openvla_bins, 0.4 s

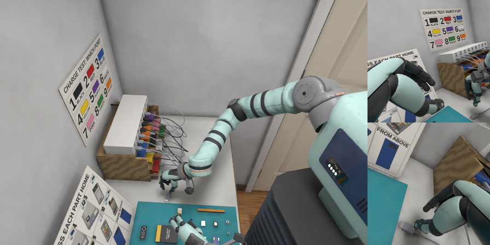R -64 255 881, -14 80 58, -91 -34 24, 9, tips 13 24 105, 13 55 106, 5 37 62. L 2 282 660, -17 -1 99, 84 52 15, 26, tips 13 -20 104, 18 -58 105, 4 -58 105. Base. Camera 875, 0 -70 -71

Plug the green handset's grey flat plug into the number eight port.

129 145 151 128 128 127 28 128 128 128 128 128 128 128 128 128 128 128 128 128 128 128 83 128 128 128 128 128 128 128 128 128 128 128 128
